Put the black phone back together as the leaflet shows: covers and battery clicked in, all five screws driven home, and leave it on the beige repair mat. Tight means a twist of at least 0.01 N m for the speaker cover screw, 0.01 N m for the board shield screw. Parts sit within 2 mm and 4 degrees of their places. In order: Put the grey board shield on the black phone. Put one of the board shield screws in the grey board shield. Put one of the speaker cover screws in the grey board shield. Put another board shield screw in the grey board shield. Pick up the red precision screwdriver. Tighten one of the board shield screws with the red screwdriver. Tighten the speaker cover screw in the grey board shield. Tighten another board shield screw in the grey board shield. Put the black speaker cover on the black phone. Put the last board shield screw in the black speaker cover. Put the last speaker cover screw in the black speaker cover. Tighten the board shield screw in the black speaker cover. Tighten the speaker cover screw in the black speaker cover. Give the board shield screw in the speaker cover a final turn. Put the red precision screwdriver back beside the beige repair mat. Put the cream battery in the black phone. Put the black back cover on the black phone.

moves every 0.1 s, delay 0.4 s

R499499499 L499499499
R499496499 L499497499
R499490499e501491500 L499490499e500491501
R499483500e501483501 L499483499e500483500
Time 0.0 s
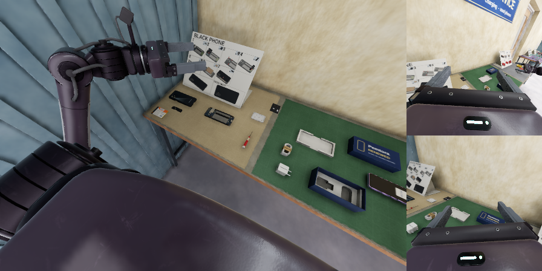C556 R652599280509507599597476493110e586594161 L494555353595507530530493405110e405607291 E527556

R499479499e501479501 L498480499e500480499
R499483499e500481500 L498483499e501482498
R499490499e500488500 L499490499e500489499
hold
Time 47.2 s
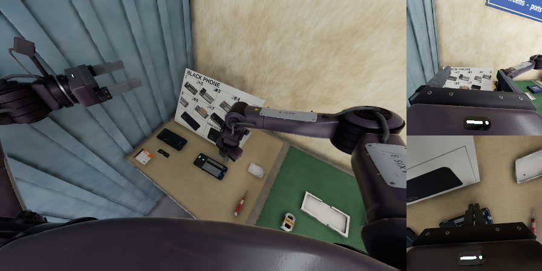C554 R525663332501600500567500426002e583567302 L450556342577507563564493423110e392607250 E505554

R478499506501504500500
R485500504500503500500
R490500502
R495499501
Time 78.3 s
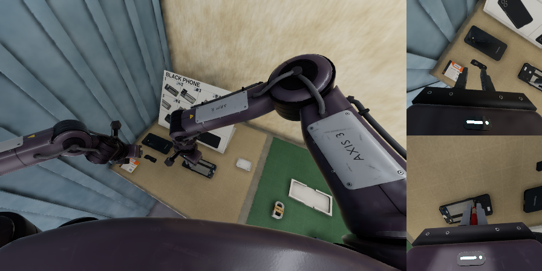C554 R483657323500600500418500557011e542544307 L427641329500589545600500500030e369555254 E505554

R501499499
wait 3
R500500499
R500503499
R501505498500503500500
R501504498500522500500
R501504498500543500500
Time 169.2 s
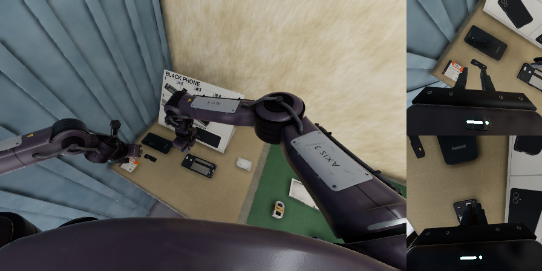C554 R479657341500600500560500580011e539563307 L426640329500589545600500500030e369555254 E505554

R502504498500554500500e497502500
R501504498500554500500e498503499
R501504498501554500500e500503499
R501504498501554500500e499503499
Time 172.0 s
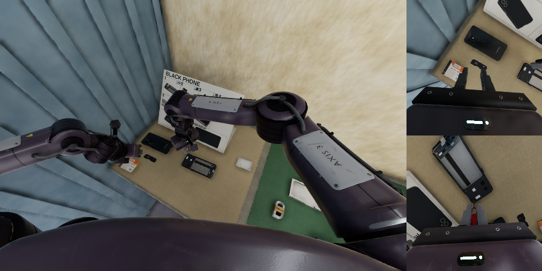C554 R479656339500600500425500434011e540562307 L427640329500589545600500500030e369555254 E505554

R502499499500446501500
R502499499500447501500e497496500
R501499499500447500500e497504499
R501500499500446500500 Le500502501
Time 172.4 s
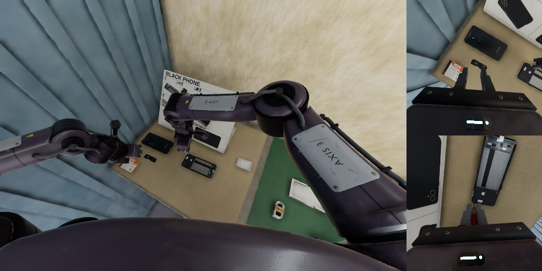C554 R479656340501600500497500400011e538556306 L427640329500589545600500500030e369555254 E505554

R501499499500447500500e496501499
R501498500501447500500e499506501
R501501498500446500500e497505499
R501499499500446500500e496500500
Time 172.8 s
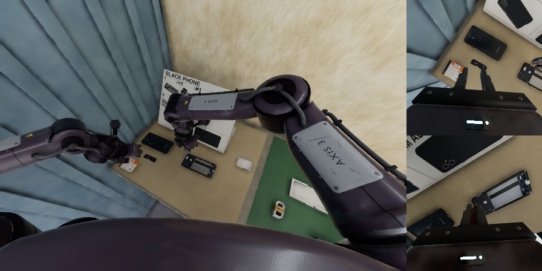C554 R479655340500600499572499431011e537552306 L427640329500589545600500500030e369555254 E505554

R501499499500447501500e499501499
R500499499500447501500e499502499
R500499499500447500500e495501500
R501500498500446500500e497502499
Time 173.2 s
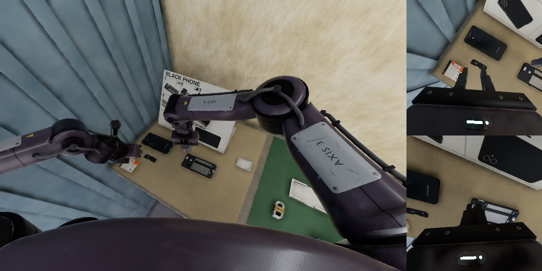C554 R479656340501600500600499506011e537553306 L427640329500589545600500500030e369555254 E505554

R501499499500446500500e497502500
R500499499500447500500e496503499
R500499499500447500500e495500499
R501499498500447500500e497500500
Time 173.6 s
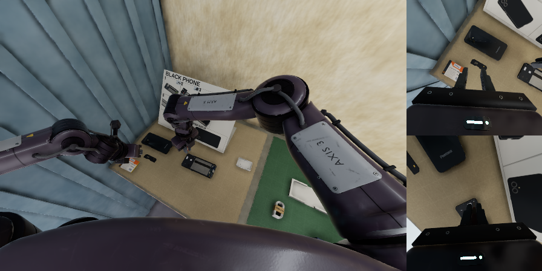C554 R479656340501600500563500577011e537553306 L427640329500589545600500500030e369555254 E505554

R501499498500446500500e497500500
R501500498500450500500
R501500498500470500500
R501499499500490500500
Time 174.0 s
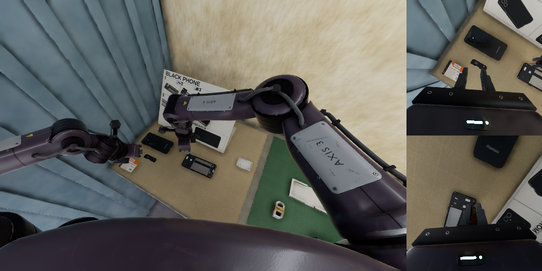C554 R479656340501600500486500599011e536552306 L427640329500589545600500500030e369555254 E505554

hold
R501500499
hold
hold
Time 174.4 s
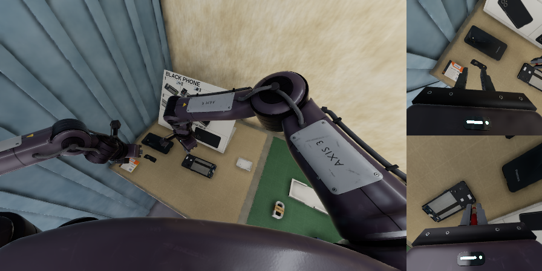C554 R479656340500600500435500576011e536551306 L427641329500589545600500500030e369555254 E505554

hold
R501502498
R501505498500503501500
R501504499500523501500
R501504499500544500500
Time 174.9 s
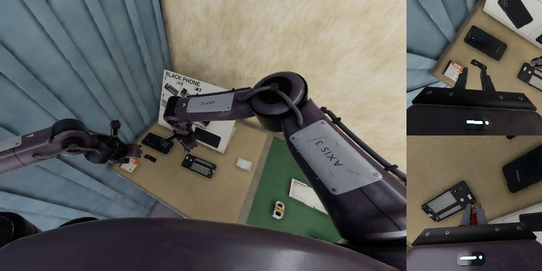C554 R479657340501600500434500575011e535551306 L427641329500589545600500500030e369555254 E505554

R501504499500552500500
R501504499500554500500
R501504499500554501500
R501504499500554501500
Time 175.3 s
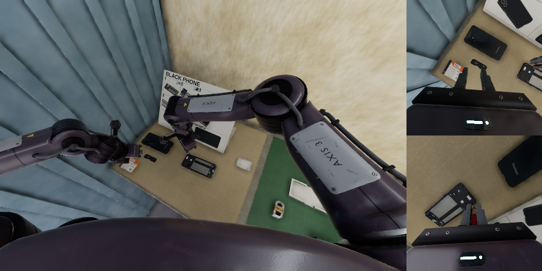C554 R478657341500600501454500589011e536553307 L426640329500589545600500500030e369555254 E505554

R501504499500554501500
R501504499500554500500
R501504499500555500500e499509498
R501504498501555500500e499503499
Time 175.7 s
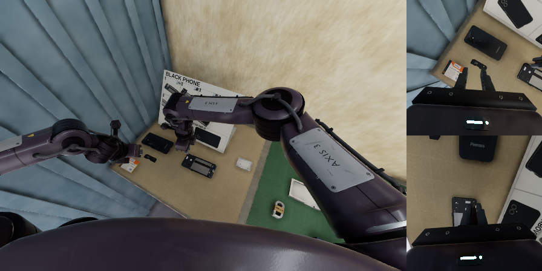C554 R479657340501600500523500597011e538559307 L427641329500589545600500500030e369555254 E505554

R501504498501554500500e499501499
R501504499500554501500e498503500
R501504499500554501500e498504500
R501504498500554500500e498502499
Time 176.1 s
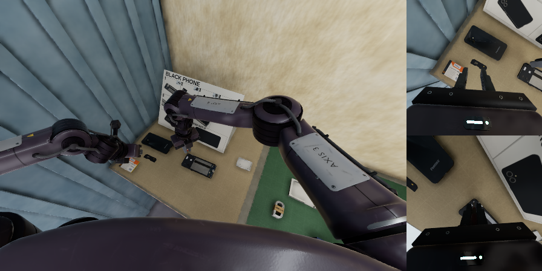C554 R479657341501600500592499539011e539564306 L426640329500589545600500500030e369555254 E505554

R501504498501554500500e498501500
R501504498501555500500e498504500
R501504499500555501500e499504500
R501504499500554501500e498502500
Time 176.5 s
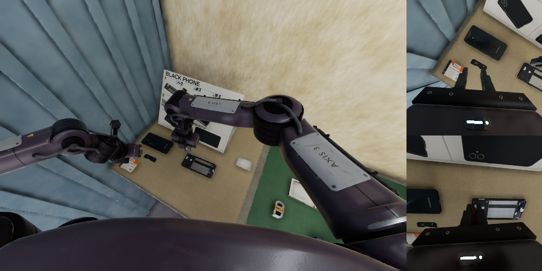C554 R479657341501600499591499459011e539564307 L426640329500589545600500500030e369555254 E505554

R501504499501554500500e498504499
R501504499501554500500e497504500
R501504499500555500500e497502499
R501504499500555501500e499502500
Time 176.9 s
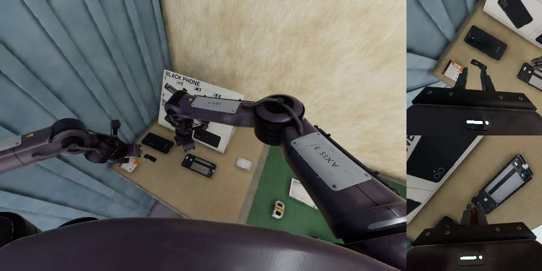C554 R479657340500600499532499405011e539563307 L426640329500589545600500500030e369555254 E505554

R501504499501554500500e499503499
R501504499501554500500e499503499
R501504499500554500500e499505498
R501504499500551500500e498509498
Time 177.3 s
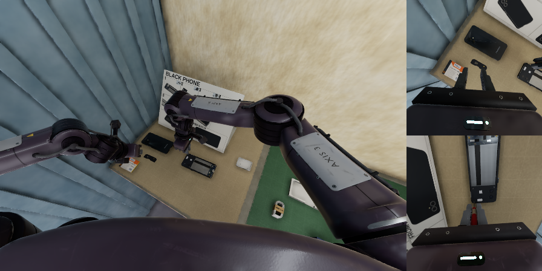C554 R479657340500600499461500408011e539564307 L426640329500589545600500500030e369555254 E505554

R501504499500532500500
hold
R502504499500502501500
hold
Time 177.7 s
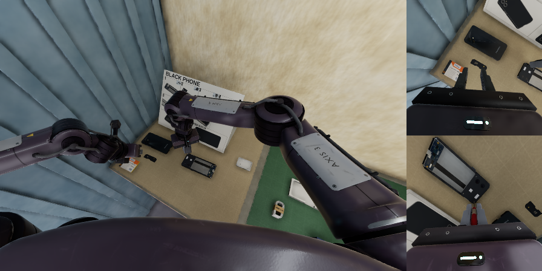C554 R479657340500600500406500466011e540564307 L427640329500589545600500500030e369555254 E505554

hold
R501500499
R501497499501496499500
R501497499501477500500
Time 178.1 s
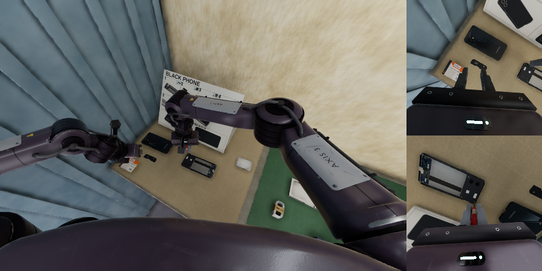C554 R479657340500600499400500493011e540565306 L427640329500589545600500500030e369555254 E505554

R501497498500457500500
R502498498500449500500
R502499497500447500500e495487500
R502499499500446500500
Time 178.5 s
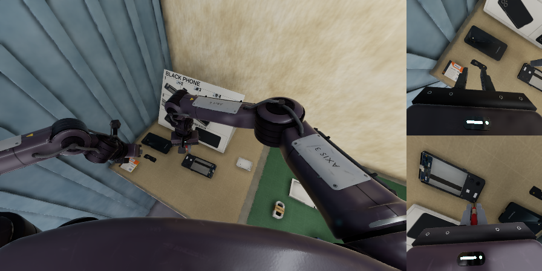C554 R479656340500600500400500491011e540565306 L427640329500589545600500500030e369555254 E505554

R501499499500447500500
R501499499500447500500e491485499
R501499499500447500500
R501499499500446500500e493493499
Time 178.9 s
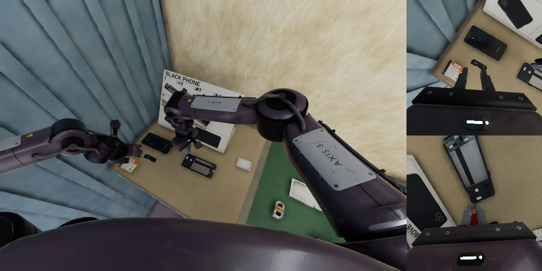C554 R479656340500600500440500420011e540560307 L427640329500589545600500500030e369555254 E505554

R502499499500446500500e497501500
R502499499500447501500e500502500
R501499500500447501500e498501500
R501500500500447500500e494500499
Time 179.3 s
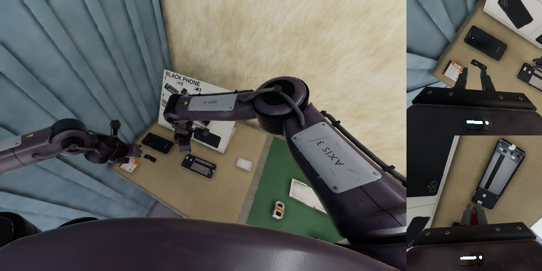C554 R479656340501600500518500402011e537553306 L427640329500589545600500500030e369555254 E505554

R501500499500446500500e496503500
R500499499500446500500e496503499
R501499498500447500500e497503500
R501498499500447500500e496501499
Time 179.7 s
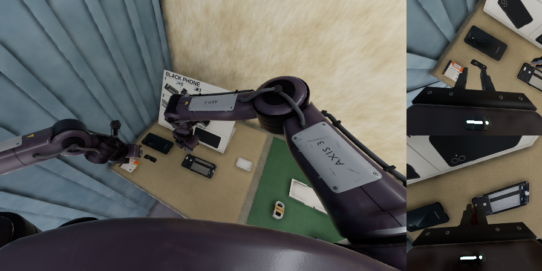C554 R479656340500600500579500438011e537553306 L427641329500589545600500500030e369555254 E505554

R501499499500446501500e498500499
R500500498500446501500e498501500
R500500498500447500500e496501500
R500499498500447500500e496501499 Le500500501
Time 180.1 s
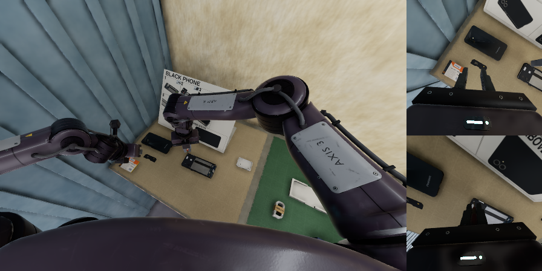C554 R479656340501600500597499526011e537553306 L427640329500589545600500500030e370555253 E505554

R501498499500446500500e497503501
R501499499500446500500e497503500
R501500498500447500500e497502499
R501499498500447501500e498497499
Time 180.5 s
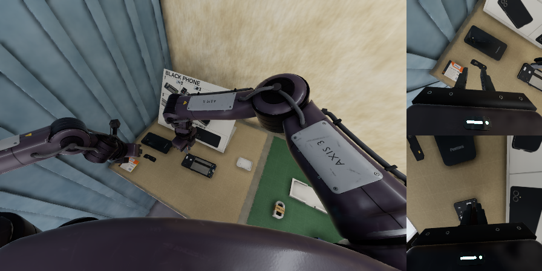C554 R479655340500600500555500583011e536552306 L427639329500589545600500500030e369555253 E505554

R501499498500450501500
R501500498500469500500
hold
R501500500500499500500
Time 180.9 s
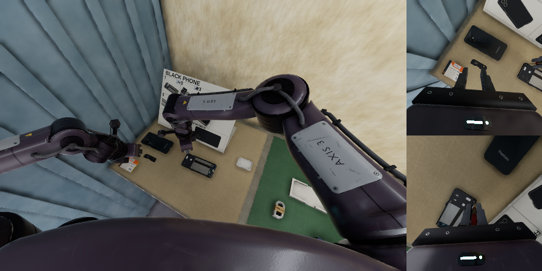C554 R479655340500600500466500594011e537553306 L427640329500589545600500500030e369556253 E505554

hold
hold
hold
hold
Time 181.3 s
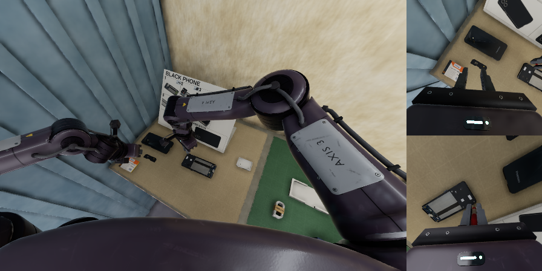C554 R478656340500600500434500575011e536550306 L427640329500589545600500500030e370555254 E505554

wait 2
R501502498
R501505498500504500500
R501504498500523500500
R501504498500543500500
R501504499500552500500
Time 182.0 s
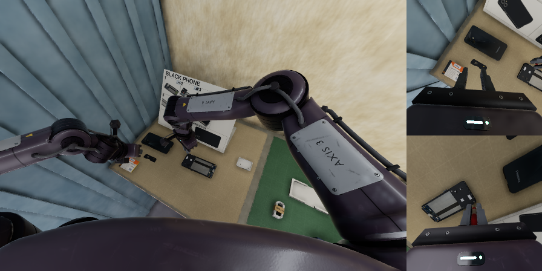C554 R479656340500600500434500575011e535550306 L427640329500589545600500500030e369555254 E505554

R501504499500554500500
R501504499500554501500
R501504498500554501500
R501504498500554500500
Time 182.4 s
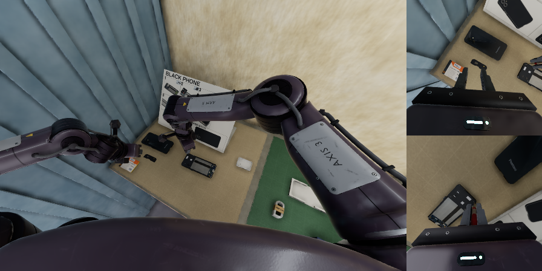C554 R478657340501600500463500593011e536553306 L427640329500589545600500500030e369555254 E505554

R501504498500554500500
R501504498500554500500e499509498
R501504498500555501500e497503500
R501504498500555500500e498503498
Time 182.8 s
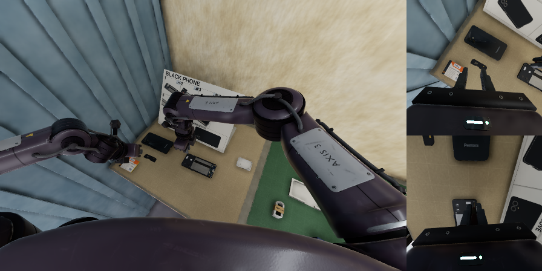C554 R478657341500600500533500594011e538560307 L427640329500589545600500500030e369555254 E505554

R501504498500554500500e497503499
R501504498501554500500e499503499
R501504498501554500500e499502499
R501504499500554501500e498504500
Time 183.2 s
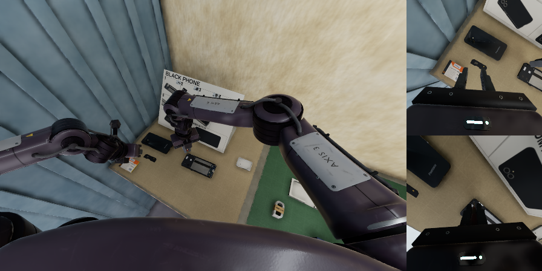C554 R479657341501600500596499530011e539563306 L426640329500589545600500500030e369555254 E505554

R501504499500554501500e498505500
R501504499500554500500e497502499
R501504499501555500500e499503499
R501504499501555500500e500504499
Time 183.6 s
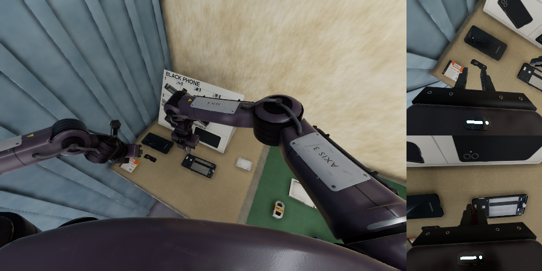C554 R479657340501600500587499450011e539563306 L426640329500589545600500500030e369555254 E505554

R501504499501554500500e499502499
R501504499500554500500e497501499
R501504499500554500500e499504498
R501504499501554500500e499504499
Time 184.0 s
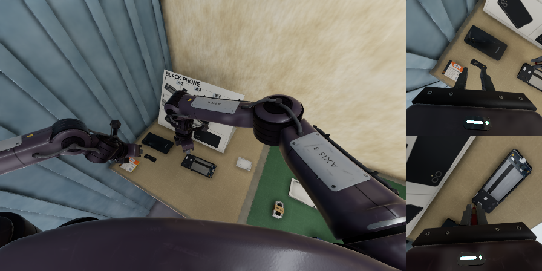C554 R479657340501600499532499405011e539564307 L426640329500589545600500500030e369555254 E505554

R501504499501554500500e499502499
R501504499501554501500e500504500
R501504499500551501500e501509499
R501504499500532500500
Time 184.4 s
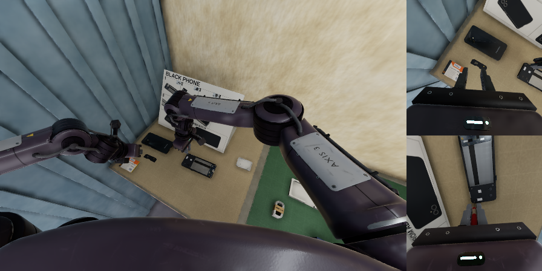C554 R479657340501600499443500418011e539564307 L426640329500589545600500500030e369555254 E505554

hold
hold
hold
R502500499
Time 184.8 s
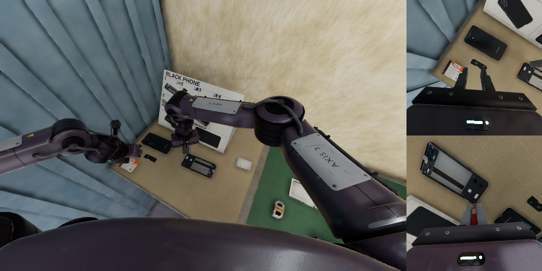C554 R479657340500600500401500484011e540565307 L426640329500589545600500500030e369555254 E505554

R502497499500497500500
R501497499500478500500
R501497497500457500500
R501498497500448501500e496486501
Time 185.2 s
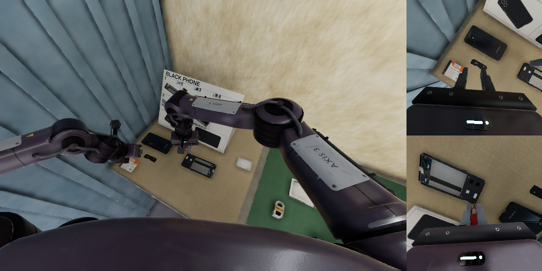C554 R479657340500600500400500493011e540565306 L426640329500589545600500500030e369555254 E505554

R502499498500447501500
R502499500500446500500
R502499500500446500500
R501499499500447500500e491485498
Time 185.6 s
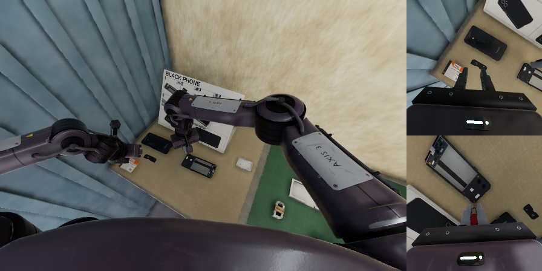C554 R479656339500600500408500460011e540563306 L427640329500589545600500500030e369555253 E505554

R501499498500447500500
R501499499500447500500e494496499
R501499500500447501500e498501499 Le500498501
R501499500500446501500e497501500
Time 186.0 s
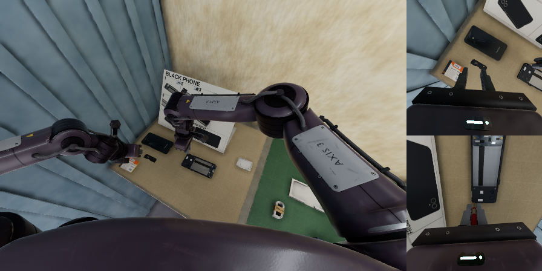C554 R479656340500600499477499403011e539557306 L427640329500589545600500500030e369555254 E505554

R501499500501447500500e496501498
R501501498501447500500e498504500
R500499498500446500500e496502500
R501499499500446500500e496500499
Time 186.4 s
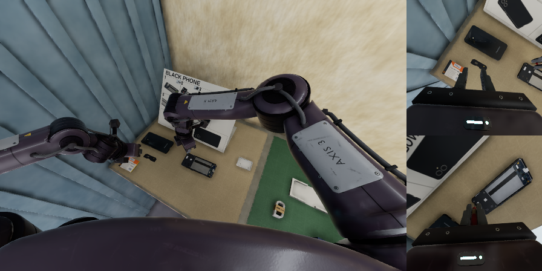C554 R479656340500600499556499417011e537553306 L427640329500589545600500500030e370556253 E505554

R501499499500447500500e496500499
R501499498500447500500e498503500
R500499498500446500500e497503499
R500499499500446500500e497504499
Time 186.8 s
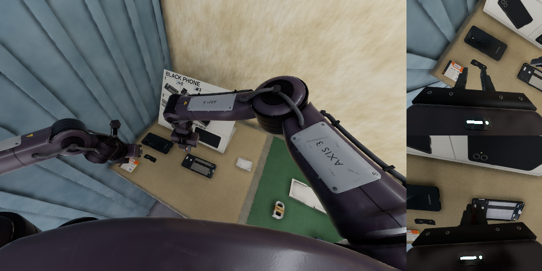C554 R479656340501600500599499486011e537553306 L427640329500589545600500500030e369555254 E505554

R501500499500447500500e497502500
R501500498500447500500e497500500
R501499498499446500500e497500500
R501498498499446500500e498500499 Le500500501
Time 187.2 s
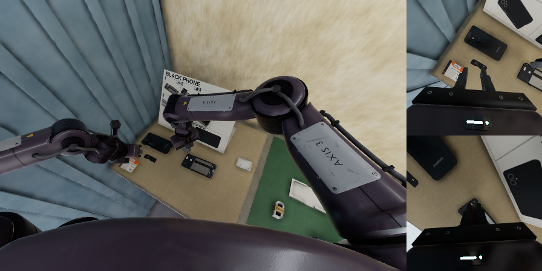C554 R479656340501600500578499563011e536553306 L427640329500589545600500500030e369555254 E505554

R501498498500447501500e500501500
R501499499500447501500e498500499
R501501498500450500500
R501500498500469500500
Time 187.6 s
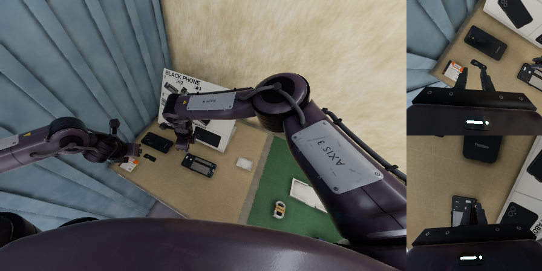C554 R479654340501600500506500600011e536551306 L427639329500589545600500500030e369554253 E505554

R501499499500490500500
hold
hold
hold
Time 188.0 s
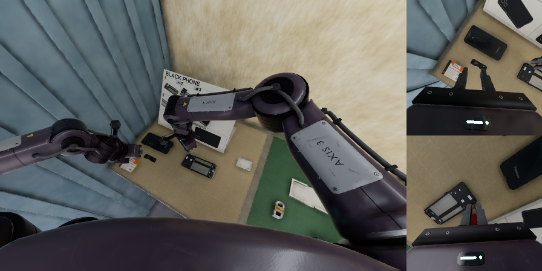C554 R478656340500600500436500577011e536552306 L427640329500589545600500500030e369555254 E505554

R501500499
hold
hold
hold
R501502498
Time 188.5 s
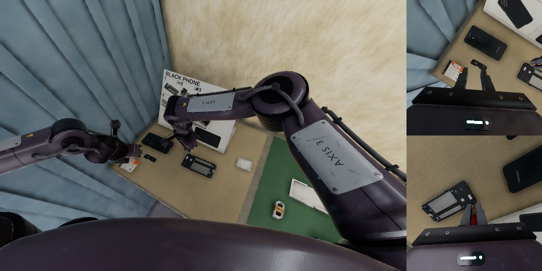C554 R479656340500600500434500575011e536551306 L427640329500589545600500500030e369555254 E505554

R501505499500504500500
R501504499500523500500
R501504499501543500500
R501504499500552500500
R501504499500554501500
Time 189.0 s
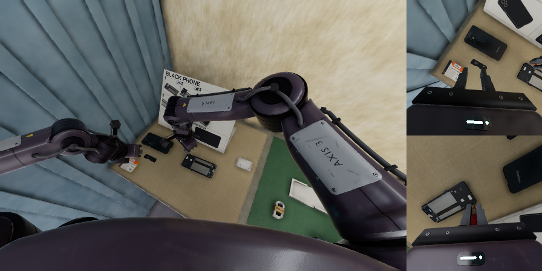C554 R478657340500600500434500575011e535551306 L427640329500589545600500500030e369555254 E505554

R501504499500554501500
R501504499500554500500
R501504499500554500500
R501504499500555500500
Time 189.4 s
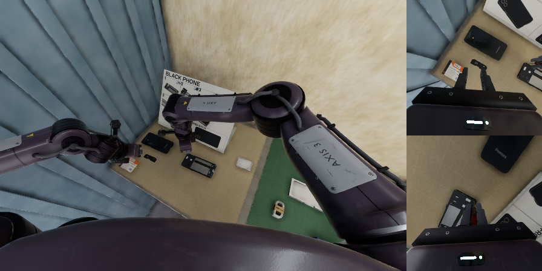C554 R478657340501600500492500600011e536556306 L427640329500589545600500500030e369555254 E505554

R501504499500554501500e500509499
R501504499501554501500e499502500
R501504498501554500500e496500500
R501504498500554500500e497504499
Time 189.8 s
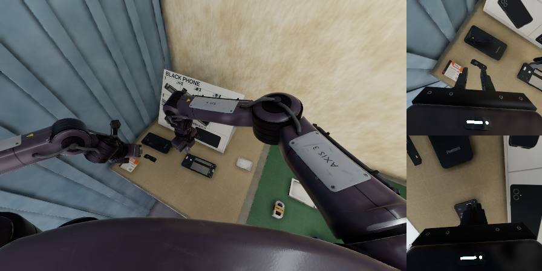C554 R478657341501600500568499573011e538562306 L426640329500589545600500500030e369555254 E505554

R501504498500555500500e497504499
R501504498500555501500e499502500
R501504498500554501500e499503500
R500504499500554500500e497503498
